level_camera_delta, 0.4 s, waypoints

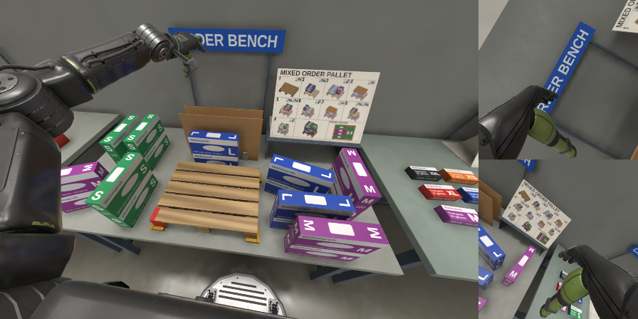R 495 130 235, 0 100 0, 14 0 99, 96, tips 15 -12 123, 21 106 124, 4 106 125, -13 107 122, -28 104 102. L -174 193 696, -8 75 66, -50 54 -68, 96, tips 15 12 123, 21 -106 124, 4 -106 125, -13 -107 122, -28 -104 102. Base. Camera 654, 0 73 68, 100 0 0

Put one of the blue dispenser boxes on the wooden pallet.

R500500500500500500500 L443566480463474470500t500500500m500500500l500500500
